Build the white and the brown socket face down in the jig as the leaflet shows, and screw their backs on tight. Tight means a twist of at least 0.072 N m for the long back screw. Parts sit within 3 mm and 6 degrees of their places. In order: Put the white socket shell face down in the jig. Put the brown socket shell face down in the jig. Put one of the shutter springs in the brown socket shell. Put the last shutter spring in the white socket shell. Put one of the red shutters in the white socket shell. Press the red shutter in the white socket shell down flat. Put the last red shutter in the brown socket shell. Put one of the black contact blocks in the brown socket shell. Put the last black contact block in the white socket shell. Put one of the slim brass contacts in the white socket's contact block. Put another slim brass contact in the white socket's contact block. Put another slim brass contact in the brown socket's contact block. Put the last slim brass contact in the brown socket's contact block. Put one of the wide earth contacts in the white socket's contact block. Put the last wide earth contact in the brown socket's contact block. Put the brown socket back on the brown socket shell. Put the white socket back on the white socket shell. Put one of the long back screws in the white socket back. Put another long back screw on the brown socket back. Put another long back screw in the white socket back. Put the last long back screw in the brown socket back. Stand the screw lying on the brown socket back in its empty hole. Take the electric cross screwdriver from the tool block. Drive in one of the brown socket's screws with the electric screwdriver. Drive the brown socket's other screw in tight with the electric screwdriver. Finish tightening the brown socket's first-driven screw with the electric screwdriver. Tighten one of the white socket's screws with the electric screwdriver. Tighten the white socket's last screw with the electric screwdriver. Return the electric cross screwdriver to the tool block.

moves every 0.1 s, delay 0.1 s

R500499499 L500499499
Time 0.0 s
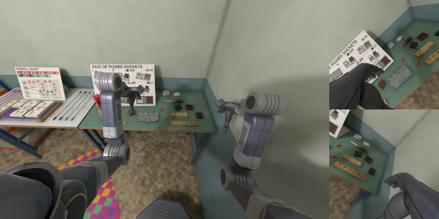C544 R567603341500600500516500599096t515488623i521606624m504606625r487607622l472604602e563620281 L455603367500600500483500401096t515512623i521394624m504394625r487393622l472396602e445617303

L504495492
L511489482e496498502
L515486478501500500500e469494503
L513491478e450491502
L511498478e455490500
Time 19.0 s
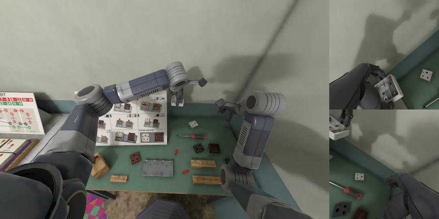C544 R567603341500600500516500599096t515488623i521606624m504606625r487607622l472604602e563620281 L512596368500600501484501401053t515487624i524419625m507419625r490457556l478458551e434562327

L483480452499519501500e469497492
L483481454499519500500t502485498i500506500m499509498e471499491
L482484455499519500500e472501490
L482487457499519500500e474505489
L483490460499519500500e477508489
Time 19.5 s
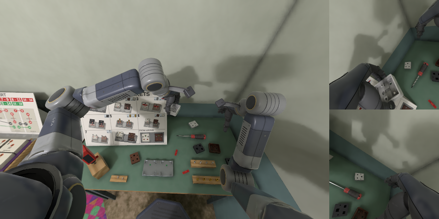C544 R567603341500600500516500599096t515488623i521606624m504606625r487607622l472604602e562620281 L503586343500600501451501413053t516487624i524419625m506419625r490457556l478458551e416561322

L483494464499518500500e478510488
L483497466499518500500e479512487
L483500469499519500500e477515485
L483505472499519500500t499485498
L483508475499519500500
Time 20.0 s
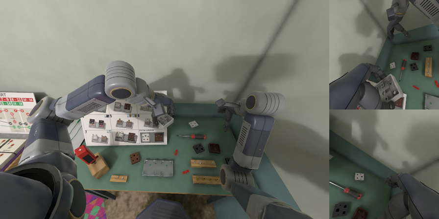C544 R567604341500600500516500599096t515488623i521606624m504606625r487607622l472604602e563620281 L493585325500600501424500435053t516487624i524419625m506419625r490457556l478458551e404566315

L484511478500519500500
L484515481500519500500
L484518483499518500500
L484522485499518500500
L485526487500519500500
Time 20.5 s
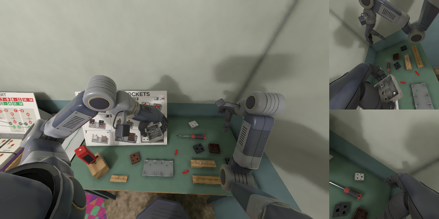C544 R567604341500600500516500599096t515488623i521606624m504606625r487607622l472604602e563620281 L484593314500600500406500466053t515487624i524419625m506419625r490457556l478458551e395582304

L487530488500519501500e493531473
L488534490500518501500e495528472
L490537491500516500500e498529471
L492538492500513500500e500528471
L494537493500508501500e502524472
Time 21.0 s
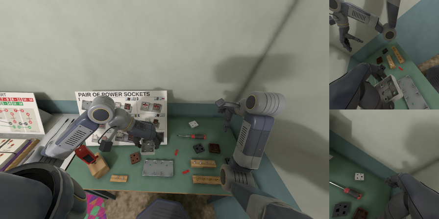C544 R567603341500600500516500599096t515488623i521606624m504606625r487607622l472604602e563620281 L478611309501600500400501498053t515487624i524419625m506419625r490457556l478458551e391599288

L495536495e502521471
L496536496e503520469
L496536496e503518469
L497535497501500500500e503515471
L498535497e504512474
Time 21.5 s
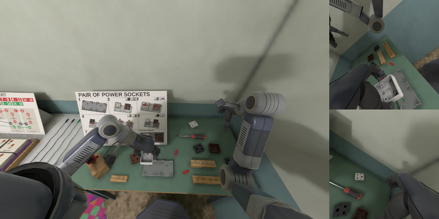C544 R567604341500600500516500599096t515488623i521606624m504606625r487607622l472604602e563620281 L475632307500600500400500503053t515487624i524419625m506419625r490457556l478458551e393611271

L499536498e504509477
L499536498e504507480
L499536499e503506484
L500536499
L500533499
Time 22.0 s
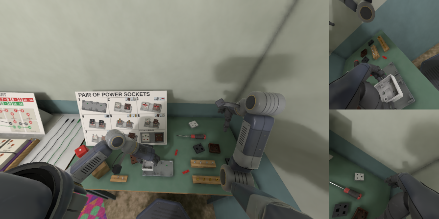C544 R567604341500600500516500599096t515488623i521606624m504606625r487607622l472604602e563620281 L474652307500600500400500503053t515487624i524419625m506419625r490457556l478458551e395616259

L500527499
L500516499
hold
hold
hold
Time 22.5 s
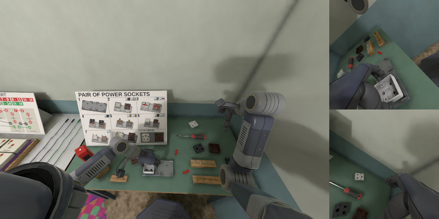C544 R567604341500600500516500599096t515488623i521606624m504606625r487607622l472604602e563620281 L475662307500600500400500503053t515487624i524419625m506419625r490457556l478458551e396617255

hold
hold
L501499499
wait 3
L500503500
L500507500501500499500
L500508499
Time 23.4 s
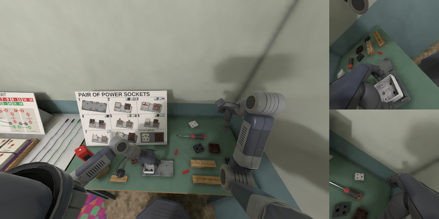C544 R567604341500600500516500599096t515488623i521606624m504606625r487607622l472604602e563620281 L475662307500600500400500503053t515487624i524419625m506419625r490457556l478458551e396617255

L500508499
L500505499
hold
hold
L500501499
L500501500501500500500
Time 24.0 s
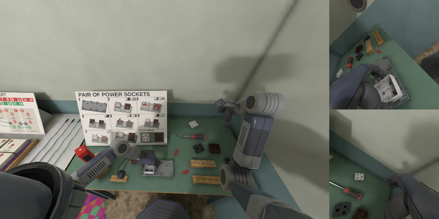C544 R567604341500600500516500599096t515488623i521606624m504606625r487607622l472604602e563620281 L475665307501600501400501502053t514488624i524419625m506419625r490457556l478458551e396618254

Lt502485499
L500499500502500500500
L500500500504500500500
L500500499505500500500e494494498
L500500498505500500500e491491500
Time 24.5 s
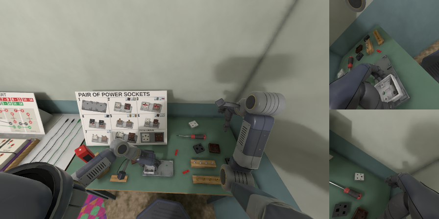C544 R567604341500600500516500599096t515488623i521606624m504606625r487607622l472604602e563620281 L475666308501600504400501503053t515488625i524419625m506419625r490457556l478458551e396617253

L500501498504500500500e491491500
L500501498503499499500e492492501
Le493494503
L500501499501500500500
L500501499
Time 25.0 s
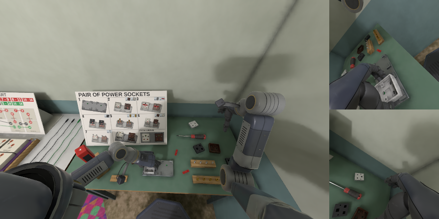C544 R567604341500600500516500599096t515488623i521606624m504606625r487607622l472604602e563620281 L475666307501599511400501502053t515488625i524419625m506419625r490457556l478458551e392613254

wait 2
Lt501492499i499503500m500505499
Lt501500500i500501500m500501500
Lt500501500i500498500m500498500
Lt500502500i500497500m500497500
Lt500503500i500496500m500496500
Lt500507500i500493500m500494500r500501502l500501501
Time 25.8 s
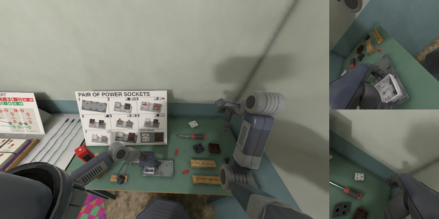C544 R567603341500600500516500599096t515488623i521606624m504606625r487607622l472604602e563620281 L475666307501599511400501502057t515490624i524417625m506417625r490457556l478458551e391613254

Lt500506500r500503503l501503503
Lr500502506l500501503
Lt500501500r500501504l500500504
Lm500499500l501501505
L500493499r500500502l500500503
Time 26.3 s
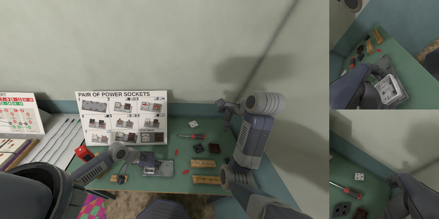C544 R567603341500600500516500599096t515488623i521606624m504606625r487607622l472604602e563620281 L475666307501599511400501502070t515496624i524411625m506411625r490460561l478460554e391613254

L500482499r500500502l500500502
L498475502499498500500r500500502l500500502
L495475507499494500500r500500502l501500501
L493477512498490500500r500500502l501500501
L491478516497486500500r500500502l501501501
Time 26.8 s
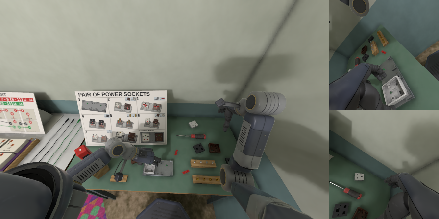C544 R567603341500600500516500599096t515488623i521606624m504606625r487607622l472604602e563620281 L474657309501599510400501498070t515496624i524410625m506411625r490460564l478460559e390611255

L490480519497484500500
L489481520497484500500
L489481520497484500500
L489482519497484499500
L489484518497484499500
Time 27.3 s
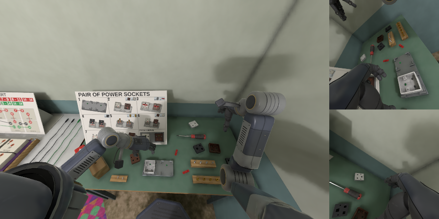C544 R567603341500600500516500599096t515488623i521606624m504606625r487607622l472604602e563620281 L468646319499600504405500470070t515496624i524410625m506411625r490460566l479461560e391612257

L490486517497484499500
L493489512498489499500
L496494505500495500500
hold
L501500499
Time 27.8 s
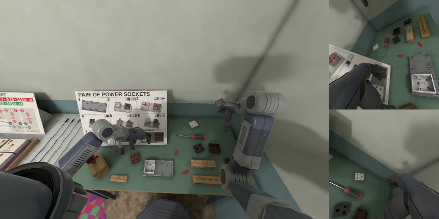C544 R567603341500600500516500599096t515488623i521606624m504606625r487607622l472604602e563620281 L463640327500600500414500449070t515496624i524410625m506411625r490460566l479461560e391612260

hold
B497501500
B487503500
B473505500
B459508500
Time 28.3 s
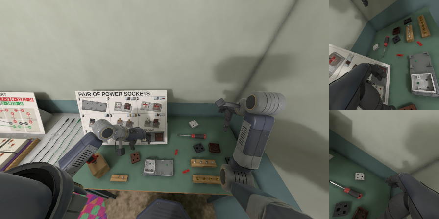C544 R567604341500600499516501599096t515488623i521606624m504606625r487607622l472604602e562620279 L463640326500600500414500449070t515496624i524410625m506411625r490460566l479461560e391612258

B449510500
B444512500
B442512500
B445511499
B451510499
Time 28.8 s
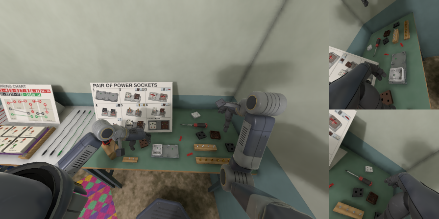C544 R567603341500600500516500599096t515488623i521606624m504606625r487607622l472604602e563620282 L464640327500600501414501449070t515496624i524410625m506411625r490460566l479461560e392612261

B460508500
B472506500
B487503500
hold
hold
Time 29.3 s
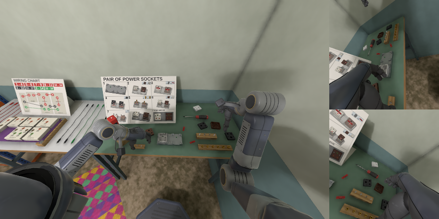C544 R567603342500600501516499599096t515488623i521606624m504606625r487607622l472604602e563620283 L464640328500600501414501449070t515496624i524410625m506411625r490460566l479461560e392612263

hold
hold
hold
hold
hold
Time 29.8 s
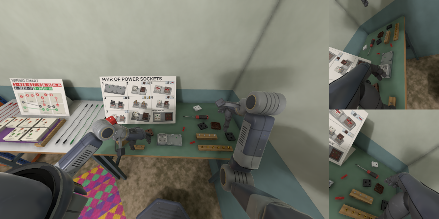C544 R567603341500600500516500599096t515488623i521606624m504606625r487607622l472604602e563620281 L463640326500600500414500449070t515496624i524410625m506411625r490460566l479461560e391612260

hold
hold
hold
hold
Ri501500500r500487501l500497502
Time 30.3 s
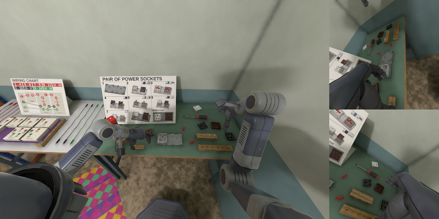C544 R567603341500600500516500599096t515488623i521606624m504606625r487607622l472604602e563620281 L464640327500600500414500449070t515496624i524410625m506411625r490460566l479461560e391612260

Ri502500500m501500500r500460494l502476507
Ri502500500m502500500r502440468l506444494
Rm502500500r503451451l507440465
Rr503478455l504465454
Rl501493468
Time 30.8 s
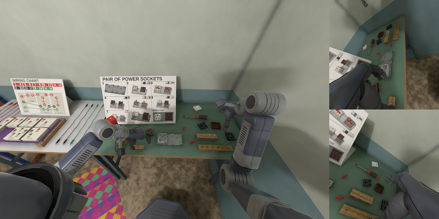C544 R567603341500600500516500599096t515488623i523605624m506606625r489544591l478546594e563620281 L464640327500600500414500449070t515496624i524410625m506411625r490460566l479461560e391612260

Rl500501487
Rt500501501i500497501m500498500r500500497l501501495
R502492502t500510501i500487501m500490500e513493504
R505481506t500509501m500488500e541481507
R509475511t500507501i501496500m500490500e551471510
